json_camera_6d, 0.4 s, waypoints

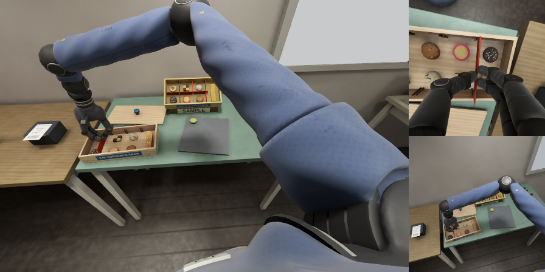R -485 0 763, -9 71 69, -98 6 -18, 0, tips 0 -10 177, 15 10 178, -15 9 178. Base. Camera 632, 0 -69 -72
{"arm": {"position": [-0.485, 0.000, 0.763], "rotation": [0.171, 0.698, -0.696, -0.981, 0.057, -0.184], "gripper": 0.000, "thumb": [0.000, -0.010, 0.177], "index": [0.015, 0.010, 0.178], "middle": [-0.015, 0.009, 0.178]}, "base": [0.000, 0.000, 0.000]}

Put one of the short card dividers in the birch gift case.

{"arm": {"position": [-0.485, 0.007, 0.769], "rotation": [0.171, 0.714, -0.679, -0.981, 0.058, -0.187], "gripper": 0.000, "thumb": [0.000, 0.004, 0.170], "index": [0.015, -0.001, 0.173], "middle": [-0.015, -0.002, 0.173]}, "base": [0.000, 0.000, 0.000]}
